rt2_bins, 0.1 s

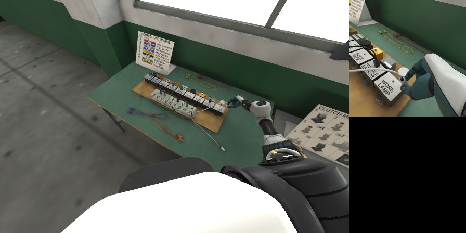R 483 -509 115, 28 42 -86, 93 -33 14, 2, tips 15 35 125, 16 59 125, 6 45 64, -11 43 57, -22 42 52. Base. Head -12 57. Camera 58 -21 781, 53 -11 -84, -21 -98 0

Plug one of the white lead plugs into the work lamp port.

0 129 127 129 139 128 120 255 128 128 128 128 128 128 128 128 128 128 128 128 128 128 128 128 128 128 128 128
